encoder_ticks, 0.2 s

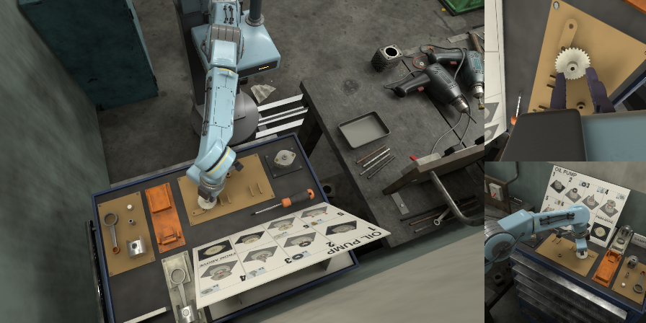R joints 17 56 -9 47 -21 77 13, 726 -275 43, 15 -18 -97, -84 -54 -3, 29. Torso joints 526. Base. Camera 988 -299 874, -37 17 -91, 35 94 3
2247,2686,1948,2584,1813,2927,2201,29,526,0,0,2048

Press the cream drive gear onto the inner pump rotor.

2251,2700,1952,2581,1821,2915,2204,29,526,0,0,2048
